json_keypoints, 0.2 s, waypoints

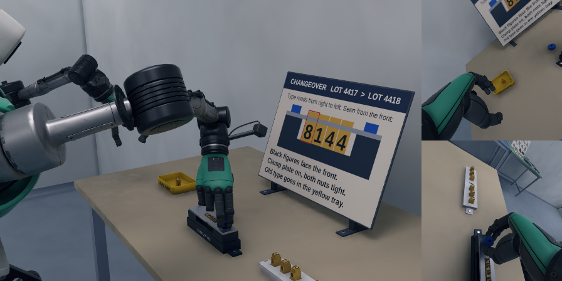R 496 -203 66, 1 1 -100, -49 -87 -1, 18, tips 17 30 124, 24 63 126, 7 62 125, -10 43 56, -22 42 51. L 436 186 165, 0 -1 -100, -100 -1 0, 51, tips 15 -14 124, 23 -80 126, 6 -79 125, -10 -40 66, -21 -39 59. Base. Camera 12 -1055 511, 46 85 -27, 87 -48 -4
{"right": {"points": [494.9, -204.6, 186.3, 505.6, -186.8, 66.6, 487.0, -219.9, 66.1], "thumb": [17.4, 29.7, 124.0], "index": [24.5, 63.5, 125.7], "middle": [6.5, 61.7, 125.2], "ring": [-10.2, 42.9, 55.6], "little": [-22.0, 41.5, 51.0]}, "left": {"points": [436.4, 186.5, 284.8, 401.0, 185.4, 164.8, 471.6, 186.0, 164.7], "thumb": [15.1, -13.9, 124.4], "index": [23.3, -79.5, 125.6], "middle": [6.0, -79.4, 125.5], "ring": [-10.1, -40.2, 65.8], "little": [-21.0, -39.4, 59.2]}, "base": [0.0, 0.0, 0.000]}

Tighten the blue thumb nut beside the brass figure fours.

{"right": {"points": [495.6, -205.4, 186.7, 502.6, -194.3, 66.9, 490.6, -214.1, 66.6], "thumb": [21.5, 56.8, 113.3], "index": [21.2, 46.7, 119.6], "middle": [6.1, 51.2, 120.7], "ring": [-10.6, 42.3, 56.1], "little": [-21.5, 41.5, 51.4]}, "left": {"points": [436.4, 185.8, 284.7, 400.9, 184.7, 164.8, 471.6, 185.3, 164.7], "thumb": [15.1, -14.0, 124.4], "ring": [-10.1, -40.3, 65.5], "little": [-21.4, -39.4, 58.5]}, "base": [0.1, -0.1, 0.000]}
